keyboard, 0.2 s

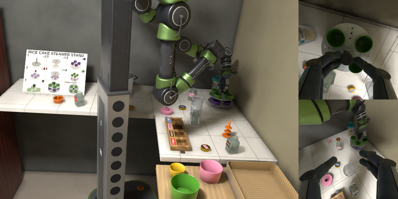R 365 462 1565, 30 64 71, 92 0 -39, 54, tips 0 -36 145, 12 35 147, -12 35 146. L 568 678 1784, 0 100 0, 18 0 -98, 31, tips 0 24 145, 12 -25 147, -12 -24 146. Base. Camera 1708, 3 41 91, 100 -8 0

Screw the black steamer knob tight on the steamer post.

L> w1 q21 z13 thumb 0 2 0 index 0 -2 0 middle 0 -4 0
